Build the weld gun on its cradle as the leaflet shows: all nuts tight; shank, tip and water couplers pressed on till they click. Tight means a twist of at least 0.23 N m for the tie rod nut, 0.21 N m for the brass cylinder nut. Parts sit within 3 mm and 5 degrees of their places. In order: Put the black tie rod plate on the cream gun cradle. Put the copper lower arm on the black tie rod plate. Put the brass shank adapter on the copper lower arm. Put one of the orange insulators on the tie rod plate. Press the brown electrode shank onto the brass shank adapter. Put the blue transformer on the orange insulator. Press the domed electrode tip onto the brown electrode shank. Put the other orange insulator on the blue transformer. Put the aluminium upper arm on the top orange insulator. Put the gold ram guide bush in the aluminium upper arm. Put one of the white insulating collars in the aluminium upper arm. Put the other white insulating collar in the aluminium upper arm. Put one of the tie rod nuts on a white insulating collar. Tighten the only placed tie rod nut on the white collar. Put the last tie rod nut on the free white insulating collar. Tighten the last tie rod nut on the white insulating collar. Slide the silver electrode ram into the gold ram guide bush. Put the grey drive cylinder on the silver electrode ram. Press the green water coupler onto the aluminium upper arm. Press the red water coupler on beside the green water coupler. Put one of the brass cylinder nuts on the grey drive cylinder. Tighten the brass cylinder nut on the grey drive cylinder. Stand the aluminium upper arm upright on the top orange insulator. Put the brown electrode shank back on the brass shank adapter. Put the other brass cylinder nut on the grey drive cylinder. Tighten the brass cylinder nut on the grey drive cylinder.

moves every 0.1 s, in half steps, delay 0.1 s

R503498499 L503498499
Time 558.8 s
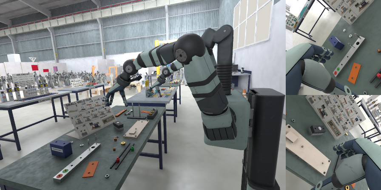C511 R520556528500600500410500543081t513490603i518589604m503590605r489590602e592485472 L467545428501600500591499458081t513510603i518411604m503411605r489410602e538489365

B500498502
B501493506
B501486511
B502479517
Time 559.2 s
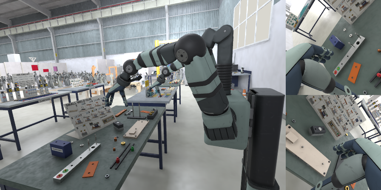C511 R519555528500600500409500542081t513490603i518589604m503590605r489590602e592485473 L468545427501600500591499459081t513510603i518411604m503411605r489410602e539489366

B503472523
B504465528
B504459532
B505454537
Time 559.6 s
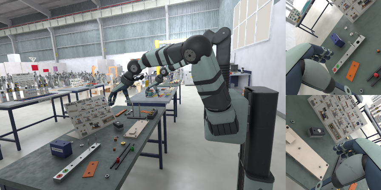C511 R516555535500600500406500535081t513490603i518589604m503590605r489590602e592485483 L472545430501600500594499466081t513510603i518411604m503411605r489410602e546489373

B506449541
R502500501 B507445545
B508441548
B509437551
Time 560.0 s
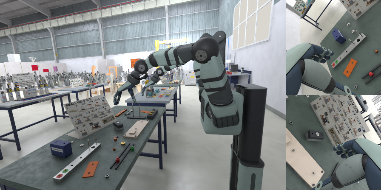C511 R508555544500600500403500522081t513490603i518589604m503590605r489590602e590485502 L478545435501600500598499478081t513510603i518411604m503411605r489410602e558489387

B509434553
B509433554
B509432556
B509431556
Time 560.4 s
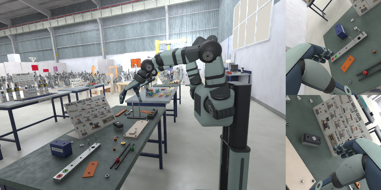C511 R496555555500600500400500506081t513490603i518589604m503590605r489590602e584485526 L484545442501600500600499495081t513510603i518411604m503411605r489410602e571489407

B509432555
B509433555
B509435553
B508437551
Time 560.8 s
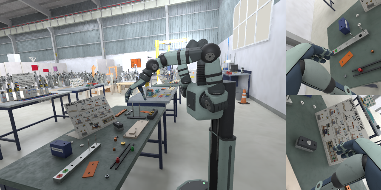C511 R482556563500600500401500489081t513490603i518589604m503590605r489590602e574485550 L490545450501600500599499512081t513510603i518411604m503411605r489410602e582489431

B507441548
B507445545
B507449542
B506453538
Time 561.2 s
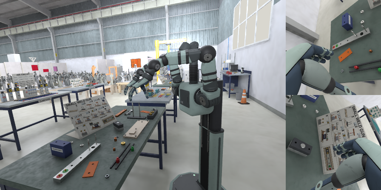C511 R470556569500600500403500475081t513490603i518589604m503590605r489590602e562485569 L493545458501600500597499526081t513510603i518411604m503411605r489410602e587489452

B504459533
B503465528
B503472523
B503479518
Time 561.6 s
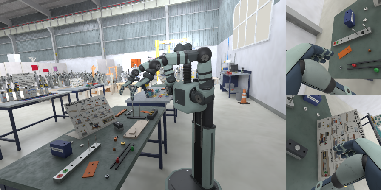C511 R460556571500600500406500466081t513490603i518589604m503590605r489590602e552485581 L495545463501600500594499535081t513510603i518411604m503411605r489410602e589489468

B502485512
B500492506
hold
hold
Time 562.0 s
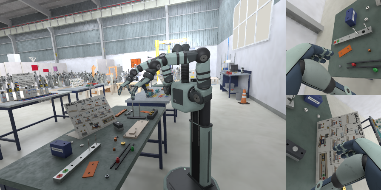C511 R457556572500600500407500463081t513490603i518589604m503590605r489590602e548485585 L495545465501600500592499538081t513510603i518411604m503411605r489410602e589489474

hold
hold
hold
hold
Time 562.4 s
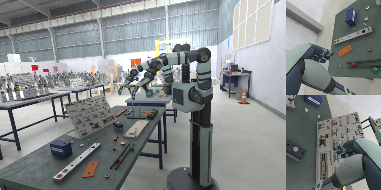C511 R458555571500600500407500463081t513490603i518589604m503590605r489590602e548485585 L496545464501600500593499538081t513510603i518411604m503411605r489410602e590489474

hold
hold
R517514524500484500500t500502501i500498501m500498500r500498500
R529532549500468500500t500505501i500495501m500495500r500495500e486496536
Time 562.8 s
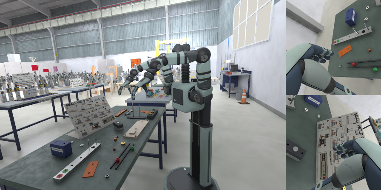C511 R458556572500600500408500461081t513490603i518589604m503590605r489590602e548485585 L496545464501600500593499538081t513510603i518411604m503411605r489410602e589489474

R537544564500460500500t500504501m500495500r500495500e475500535
R538548569498458499500t500504500i500495500m500495500r500495500e465506525
R540548570498456499500t500503500m500499500r500496500e450512519
R540548570500454500500t500512502i500494501m500497500r500497500e440516521
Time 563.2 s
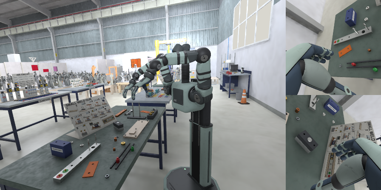C511 R466566586500600500423500436075t513495604i518582605m503584605r490583602e543485592 L496545465501600500593499538081t513510603i518411604m503411605r489410602e590489474

R542550571500452500500t500502500i500499500m500499500r500499500e429524524
R540554570500454500500t500506500i500497500m500498500r500499500e428528535
R535562563500460500500t500516500i500491500m500495500e435530547
R531572554500464500500t500501500i500499500m500499500e438534551
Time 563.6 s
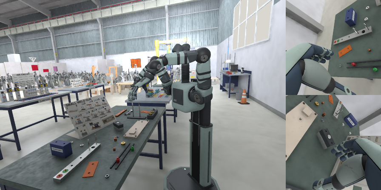C511 R474578601500600500450500414065t513503605i518578606m503582605r490581602e530489598 L495545464501600500593499538081t513510603i518411604m503411605r489410602e589489474

R527580543500470500500t500492499i500505500
R523584534500476500500m500501500
R516574522500484500500
R510556512502492501500
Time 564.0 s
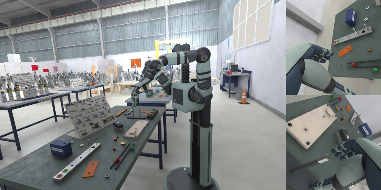C511 R480596610500600499469500405069t513499605i518580606m503581605r490581602e517498609 L495545465501600500593499538081t513510603i518411604m503411605r489410602e589489474

R506530505
R504508500
R503498499500500500500
R503498499
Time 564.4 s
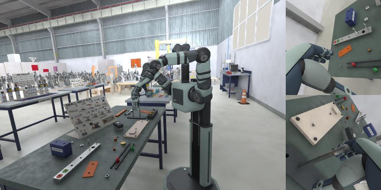C511 R480601611500600500471500404070t513498604i518581606m503581605r490581602e512502611 L495545465501600500593499538081t513510603i518411604m503411605r489410602e590489474

hold
R502502501
R501508503
R501528503
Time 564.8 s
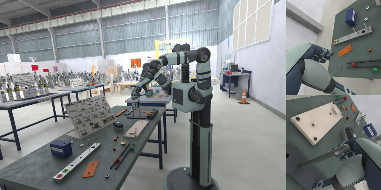C511 R480602611500600500471500404070t513498604i518581606m503581605r490581602e512502611 L495545465501600500593499538081t513510603i518411604m503411605r489410602e590489474

R502550501
R501560498
R501560498
R503560499500500500500
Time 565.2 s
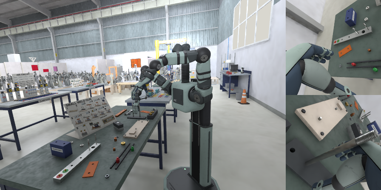C511 R480613611500600500471500404070t513498604i518581606m503581605r490581602e506509614 L495545465501600500593499538081t513510603i518411604m503411605r489410602e589489474

R503556499
R503542499
R503526499t500503500m500498500r500498500
R503512499t500506500i500496500m500495500r500495500
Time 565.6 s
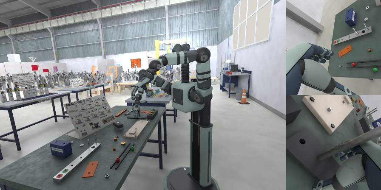C511 R480624611500600500471500404070t513498604i518581606m503581605r490581602e501517617 L495545465501600500593499538081t513510603i518411604m503411605r489410602e590489474

R503504499t500506500m500495500r500495500
Rt500506500m500495500r500495500
Rt500506500i500497500m500495500r500495500
Rt500506500i500497500m500495500r500495500
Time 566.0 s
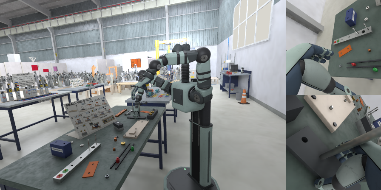C511 R480625611500600500471500404058t513505604i518577606m503575605r490575602e500519617 L495545465501600500593499538081t513510603i518411604m503411605r489410602e590489474

Rt500505500i500497500m500495500r500495500
Rt500499500i500497500m500501500r500501500
Ri500497500m500501500r500501500
Ri500496500
Rt500502500i500501500m500499500
Rt501518499i500492500m500495500r500498500
Rt502534493i500483498m500490498r500496500
Rt503542487i499476496m500486497r500494500
R503498499i499476496r500493500
Rt504542486i499474495m500485497
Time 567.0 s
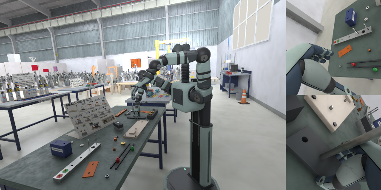C511 R480625612500600500471500404050t513510605i517572606m503572605r489573602e500519617 L495545465501600500593499538081t513510603i518411604m503411605r489410602e590489474

hold
hold
hold
R503498499
R504496497
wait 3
Re505496512
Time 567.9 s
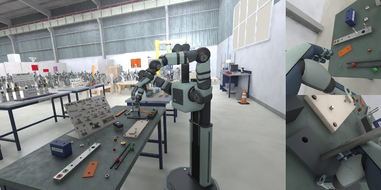C511 R480625611500600500471500404050t513509605i517571605m503572605r489572602e500519617 L495545465501600500593499538081t513510603i518411604m503411605r489410602e590489474

Re518486534
Re530482551
R504496500e535484559
Re536488561
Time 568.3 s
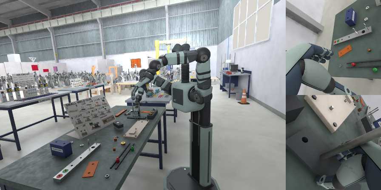C511 R480625611500600500471500404050t513509605i517571605m503572605r489572602e503516623 L495545465501600500593499538081t513510603i518411604m503411605r489410602e590489474

R503496499500500500500e535494559
R503492499e535496554
R503478499e529488531
R502462496e525476504
